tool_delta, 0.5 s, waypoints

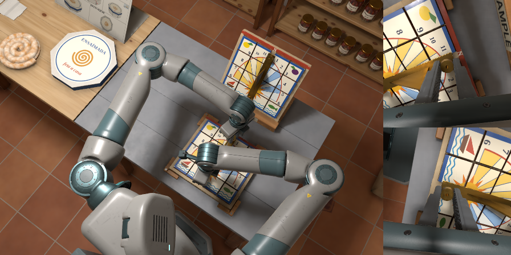R 58 1337 344, 0 100 0, 44 0 90, 23. L 169 1335 504, 0 100 0, 75 0 66, 25. Base. Camera 1407, 1 93 38, 100 -1 0

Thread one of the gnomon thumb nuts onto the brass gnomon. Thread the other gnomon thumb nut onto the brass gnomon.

R500500501500500500491 L501501501500500499490 B500500500
